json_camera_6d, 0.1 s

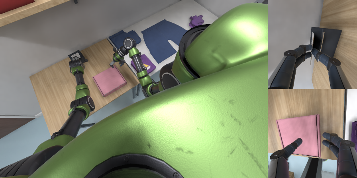R -148 -203 770, -29 29 91, 80 -44 40, 55, tips 0 -36 145, 12 36 147, -12 35 147. L -547 -285 855, -55 -64 54, 18 54 82, 0, tips 0 5 145, 12 -7 146, -12 -7 146. Base. Camera 1629, 0 -31 -95
{"right": {"position": [-0.148, -0.203, 0.770], "rotation": [-0.519, -0.848, 0.104, 0.802, -0.442, 0.401], "gripper": 0.055, "thumb": [0.000, -0.036, 0.145], "index": [0.012, 0.036, 0.147], "middle": [-0.012, 0.035, 0.147]}, "left": {"position": [-0.547, -0.285, 0.855], "rotation": [0.812, -0.555, 0.182, 0.183, 0.536, 0.824], "gripper": 0.000, "thumb": [0.000, 0.005, 0.145], "index": [0.012, -0.007, 0.146], "middle": [-0.012, -0.007, 0.146]}, "base": [0.000, 0.000, 0.000]}

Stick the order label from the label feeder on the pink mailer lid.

{"right": {"position": [-0.148, -0.203, 0.770], "rotation": [-0.519, -0.848, 0.104, 0.802, -0.442, 0.401], "gripper": 0.055, "thumb": [0.000, -0.036, 0.145], "index": [0.012, 0.036, 0.147], "middle": [-0.012, 0.035, 0.147]}, "left": {"position": [-0.547, -0.287, 0.853], "rotation": [0.812, -0.554, 0.186, 0.187, 0.548, 0.816], "gripper": 0.000, "thumb": [0.000, -0.006, 0.139], "index": [0.012, 0.002, 0.142], "middle": [-0.012, 0.002, 0.141]}, "base": [0.000, 0.000, 0.000]}
